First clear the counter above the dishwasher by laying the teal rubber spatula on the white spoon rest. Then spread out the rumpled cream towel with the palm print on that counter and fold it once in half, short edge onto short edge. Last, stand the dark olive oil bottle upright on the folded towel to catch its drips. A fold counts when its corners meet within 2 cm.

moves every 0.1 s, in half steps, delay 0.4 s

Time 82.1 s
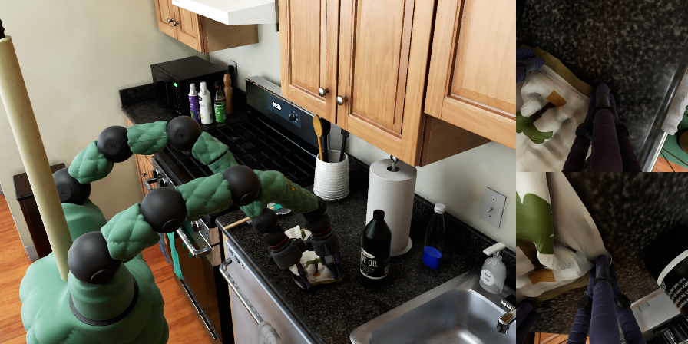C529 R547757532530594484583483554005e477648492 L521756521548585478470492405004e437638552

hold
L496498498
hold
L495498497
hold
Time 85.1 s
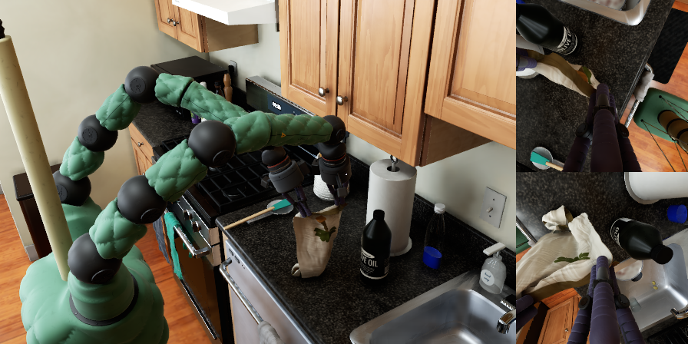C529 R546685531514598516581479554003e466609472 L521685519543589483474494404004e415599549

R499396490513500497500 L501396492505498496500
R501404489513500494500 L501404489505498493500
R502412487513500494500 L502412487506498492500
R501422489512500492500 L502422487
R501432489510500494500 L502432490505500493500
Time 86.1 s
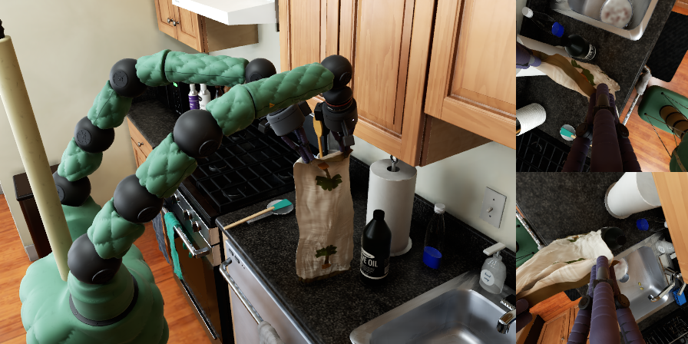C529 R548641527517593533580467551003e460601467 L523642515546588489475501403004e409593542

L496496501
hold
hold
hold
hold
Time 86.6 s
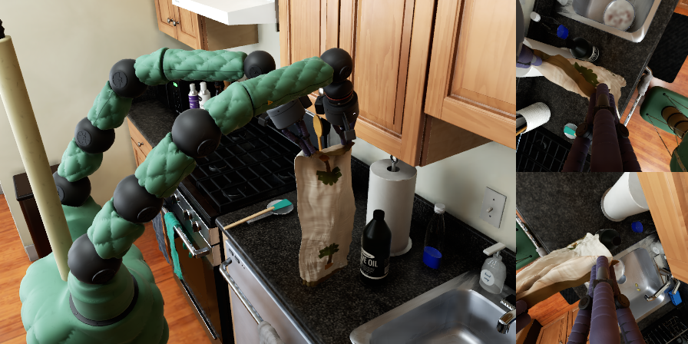C529 R548637526519592535579464550003e459600466 L523638514547588491476503403004e409593541

L497496503
hold
L495496504
hold
hold
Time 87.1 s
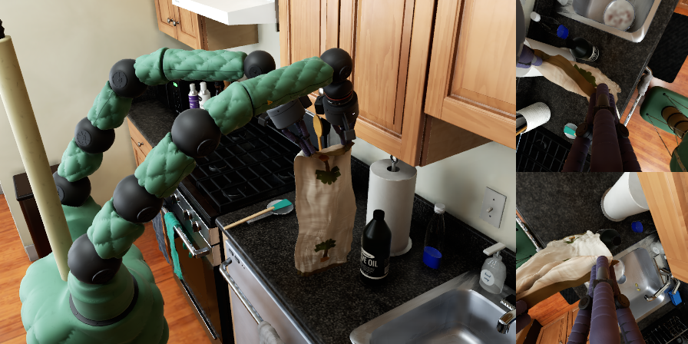C529 R548637526519592535579464550003e459600466 L523637514547588491476503403004e409593541

hold
hold
hold
hold
R496498498 L499498498
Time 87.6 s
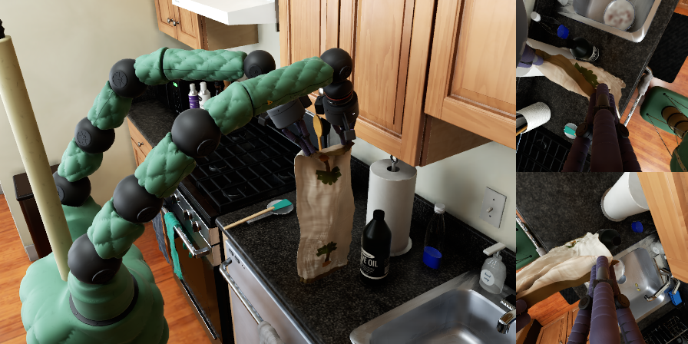C529 R548637526519592535579464550003e459600466 L523637515547588491476503403004e409593541

R499502496 L499502496
R501506489500498503500 L502506487501500502500
R505512485498498504500 L504510483503500503500
R505516482497498505500 L507516481504500505500
R505520485497500505500 L505520485504500505500
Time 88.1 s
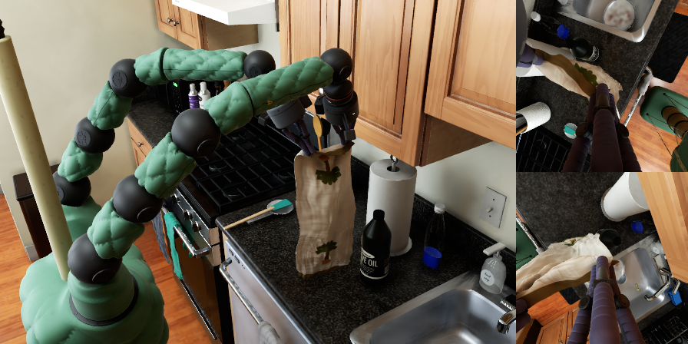C529 R548637526519592535579464550003e459600466 L523637515547588491476503403004e409593541

R497520497498500507500 L499522496505500506500
R489522512498498507500 L491520511505498506500
R479522531495498507500 L480522528505498506500
R473522545495498507500 L474522544504498507500
R468524557495500507500 L469524556504500507500
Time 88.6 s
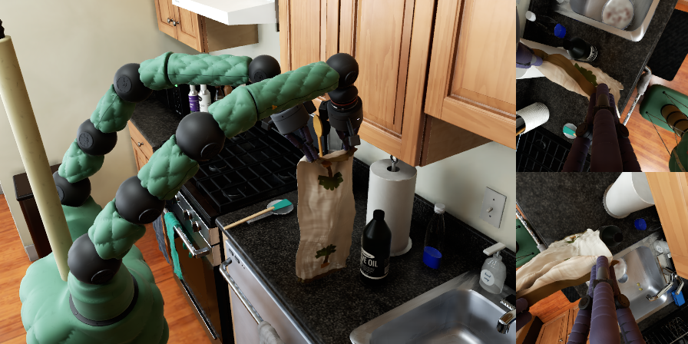C529 R550640523516593534579467551003e462602466 L525641511545589492476504403004e413595538

R465528563495500507500 L465528563504500507500
R461538568497500505500 L461536568504500507500
R457546572497498505500 L457546572504498507500
R455560576497498505500 L456558578501498507500
R453570580495498507500 L453572580502498509500
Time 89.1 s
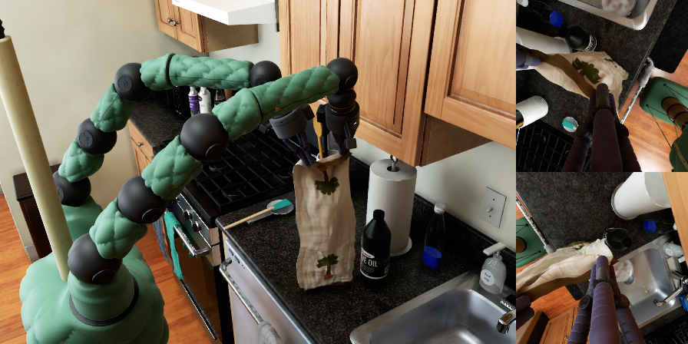C529 R547646529511594532581473553003e463604470 L522646517541591496476506403004e412595541

R453582583494498508500 L455582582502498509500
R455588585494500508500 L455588582504498510500
R455592582495500507500 L455592582
R453594580497500505500 L455594582504500507500
R453594580497498505500 L453594580504498507500
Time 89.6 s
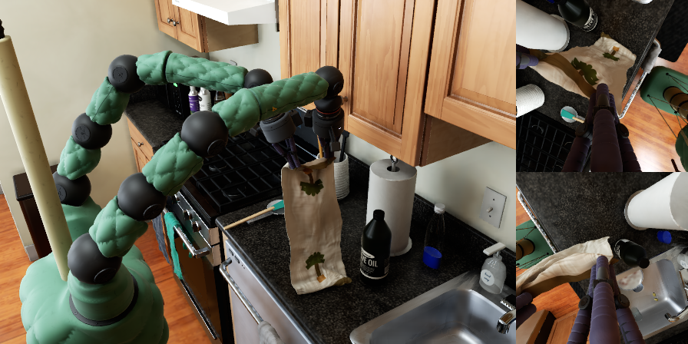C529 R539657544506596529581478554003e462606477 L514657532536593497476506403004e406592550

R453594580 L455594579504498507500
R456594581497500503500 L455594579505498506500
R456594578497500503500 L456594578505498506500
R458586571497500503500 L458586571
R463574561498500504500 L463574561504500505500
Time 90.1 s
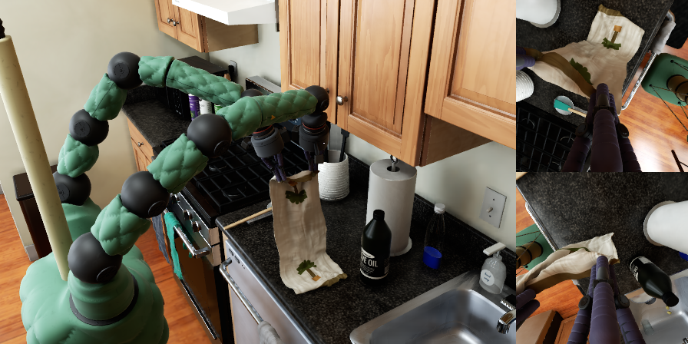C529 R530677562501597525582485555003e463612488 L505677550530595500477507403004e403593559

R471556546 L471554546503500503500
R479538531 L479536531
R488518516500500500500 L489518515
hold
hold
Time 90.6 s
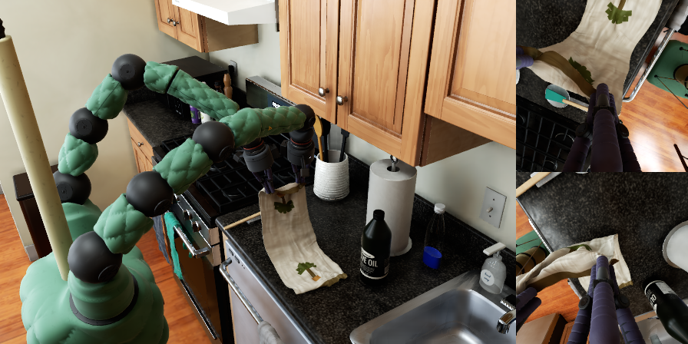C529 R521696578498597522582489556003e464622500 L497697566526596502478508403004e403597568

L499498498
hold
hold
hold
hold
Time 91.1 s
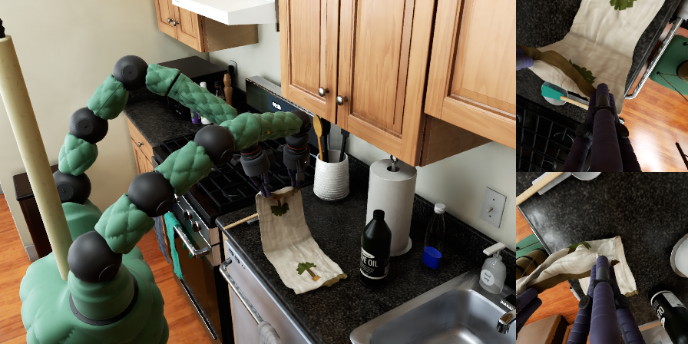C529 R519702582497598522582490556003e463626504 L495702570525597503477509403004e403598570

R500496494 L499496496
hold
hold
L500496497
hold
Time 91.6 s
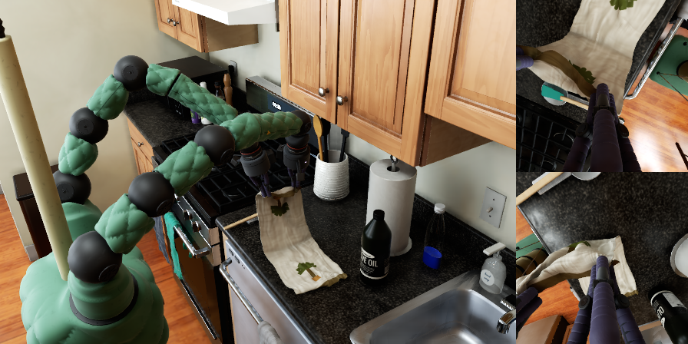C529 R519702582497598522582490556003e463626504 L495702570525597503477509403004e403598570

hold
R497498497
hold
R498494494 L497494497
R501484489500504500500 L499486493501504502500
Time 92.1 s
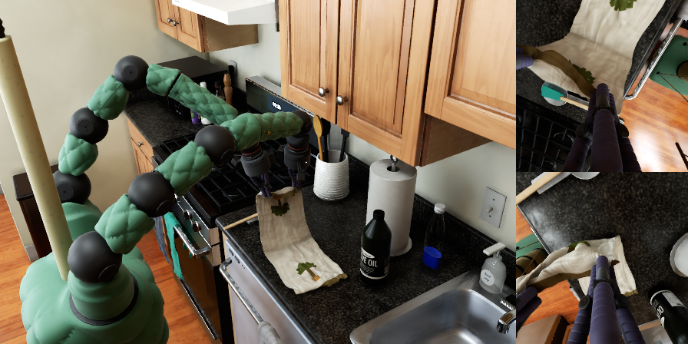C529 R519702582497598522582490556003e464626503 L495702570525597503477509403004e404598570

R503470479498508501500 L501470483501508502500
R507452462497514503500 L505452475501516502500
R511434448494522502500 L508432464503522503500
R514414434494528502500 L509416455503530503500
R516404427493532504500 L511404448504534505500
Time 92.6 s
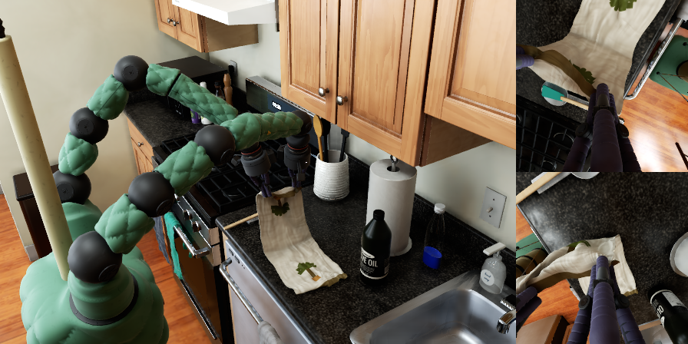C529 R519701581497598522583490555003e464625503 L495702570525597503477509403004e404598570

R520398422493532504500 L511398445504536505500
R517400422491534505500 L509398447504536505500
R512400423491534505500 L506400449504536505500
R502402426493536504500 L500402457504538505500
R488406431493538504500 L490406467505540503500
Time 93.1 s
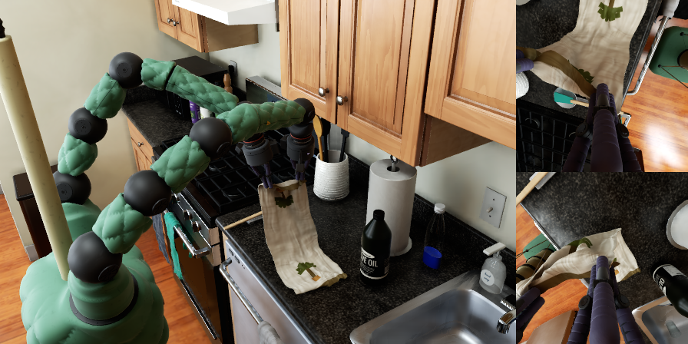C529 R522688571499598519591493542003e462617496 L497688562523597501461510408004e401594566

R472410437493540504500 L475410477505542503500
R454414444494542505500 L461414489508542503500
R441418451494542505500 L451420498510544502500
R435422453494544505500 L446422505510544502500
R431424454494544505500 L443426507510544502500
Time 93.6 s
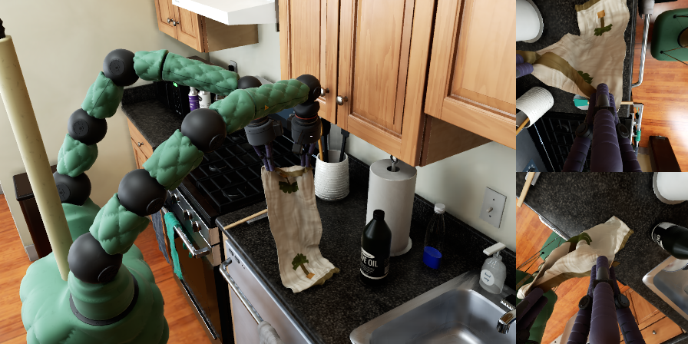C529 R525667555500599514598497518003e460607487 L498667553520598498438511423004e400591560

R429428455494544505500 L443428507511544504500
R429436458494544505500 L443438505511544504500
R426450461494542505500 L446448505510542502500
R425464462497540505500 L447462503508540501500
R421478468497540505500 L447478503508540501500
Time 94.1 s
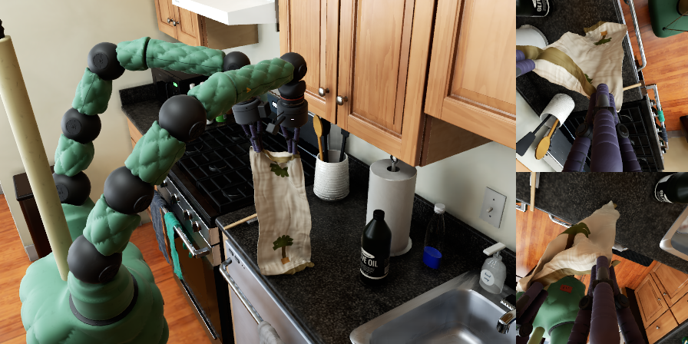C529 R514651544501600509599500486003e450596477 L489651552518598499416515447004e390585559

R420488469498540504500 L449490502507540499500
R418494470498538504500 L450496501507538499500
R421500471500536506500 L452500500506538500500
R427506474500536506500 L455506500506536500500
R438516477501532504500 L460514500506532500500
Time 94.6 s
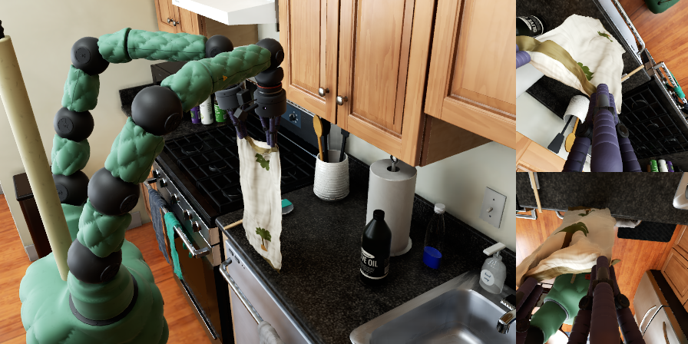C529 R499641536500600506590503456002e440587467 L478641553517599500404517476004e380582560

R450528482500528503500 L467528499506528500500
R465536488501522502500 L476538500504524499500
R478542493502518499500 L485544498503518500500
R488540495502512499500e498492489 L492540499502512499500
R493532495502508499500e502492493 L494532500500508500500
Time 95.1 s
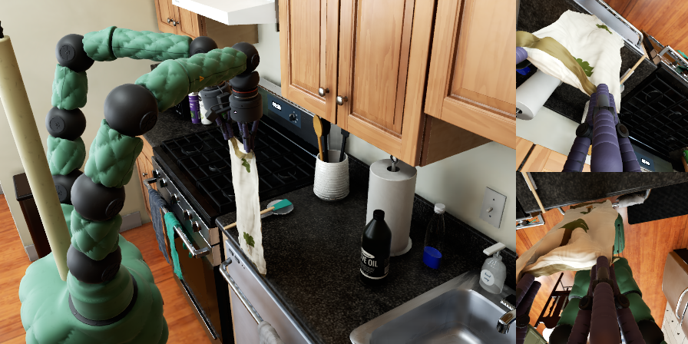C529 R483642531499600506575505434002e431583457 L469642553517598500402517504004e371580562

R496520498e503496497 L496520498
R497508500502504499500
hold
hold
hold
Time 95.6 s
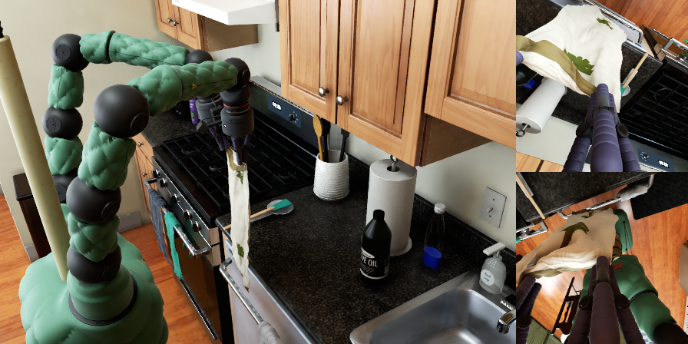C529 R478650529499600507566505425002e429581453 L466651553518598500403517517004e368580562

hold
hold
hold
hold
R497498500
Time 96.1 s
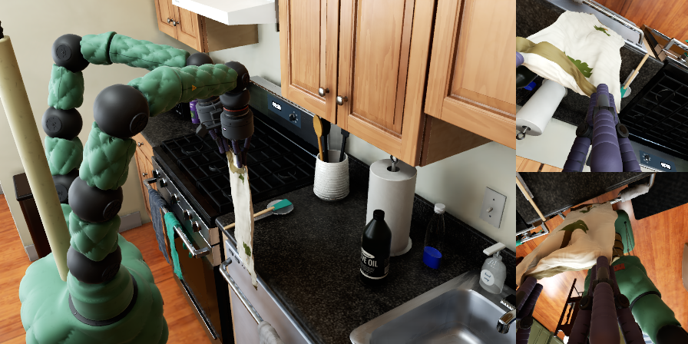C529 R478652529500600507565506424002e429581453 L465652553518598499403517517004e368580563

hold
hold
hold
hold
R504498502 L504498505502502499500
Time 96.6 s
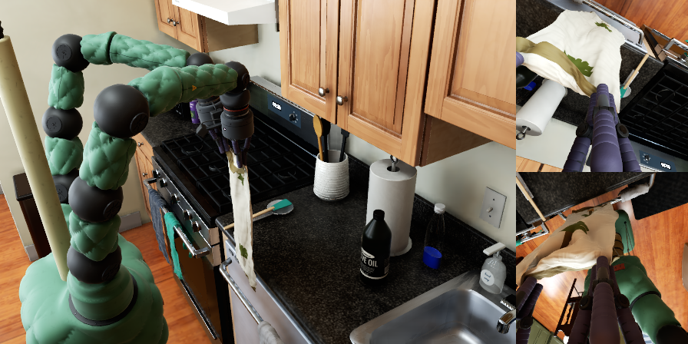C529 R478652529500600507565506424002e429581453 L466652553518598499403517517004e368580563

R515498508502500499500 L514498509
R531498518503502497500 L531498518
R548498527503504495500 L549498526500502497500
R566500536503504495500 L566500536502502496500
R577500542505504493500 L577500542503502495500
